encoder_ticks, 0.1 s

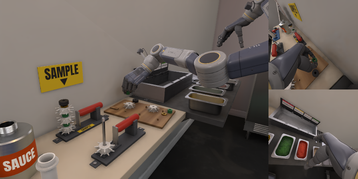R joints -62 89 51 102 -74 -99 -32, 485 -94 1098, 0 0 -100, 100 0 0, 96, tips 15 -12 123, 21 106 124, 4 106 125, -13 107 122, -28 104 102. L joints 27 72 -64 41 18 -82 111, 708 404 873, 37 1 -93, 3 -100 0, 6, tips 16 -32 124, 16 -62 125, 7 -44 69, -10 -40 61, -21 -39 55. Torso joints 521. Base. Camera 60 867 1133, 75 -58 -30, -61 -79 2
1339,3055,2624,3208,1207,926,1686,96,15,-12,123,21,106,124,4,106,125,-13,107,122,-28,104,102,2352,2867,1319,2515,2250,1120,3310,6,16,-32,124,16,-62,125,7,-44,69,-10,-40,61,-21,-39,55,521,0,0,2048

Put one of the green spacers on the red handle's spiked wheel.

1338,3055,2623,3208,1207,926,1687,96,15,-12,123,21,106,124,4,106,125,-13,107,122,-28,104,102,2483,2844,1324,2682,2263,1102,3216,0,16,-43,120,17,-50,121,7,-44,66,-10,-40,59,-21,-39,53,521,0,0,2048
